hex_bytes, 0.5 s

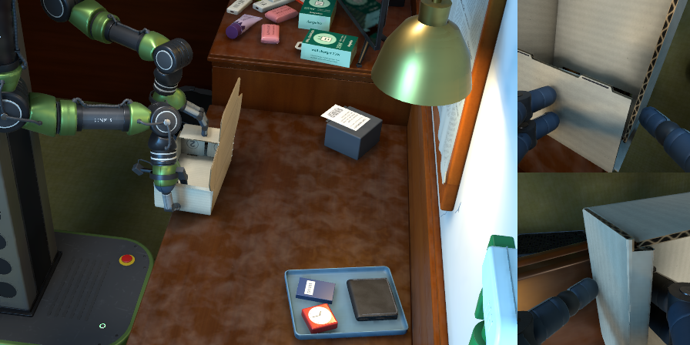R -145 1223 1461, 19 95 25, 18 -29 94, 9, tips 0 -13 143, 12 13 147, -12 14 145. L -137 1186 1690, 44 90 -3, -90 44 4, 66, tips 0 38 145, 12 -46 146, -12 -44 146. Base. Camera 1955, 3 61 79, 100 -4 0

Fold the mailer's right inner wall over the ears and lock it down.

74B8685778A98A37EBE528007F97FD80081D7F980081E7FA800800800800800800994800800800800800800800800800800800800
